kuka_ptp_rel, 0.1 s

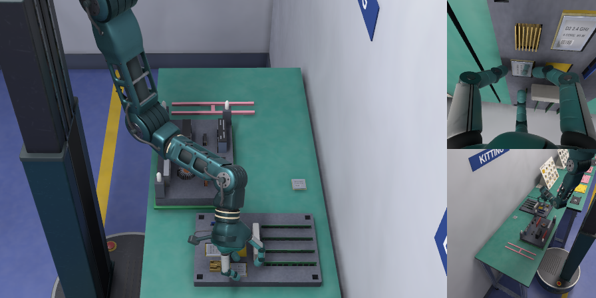R joints 38 8 82 -36 -70 -87, 385 -302 42, 29 -11 -95, 47 88 4, 52, tips 0 -36 152, 27 15 151, -31 18 153. Torso joints 817. Base. Camera 318 -1189 1351, 1 70 -71, 100 0 1

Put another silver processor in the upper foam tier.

PTP_REL {A1 -0.53, A2 -0.26, A3 2.32, A4 0.25, A5 -1.97, A6 -0.83}
GRIP(63.8)
SET_thumb({thumb_x 0.0, thumb_y -1.2, thumb_z -0.2})
SET_index({index_x 1.8, index_y 0.7, index_z 0.2})
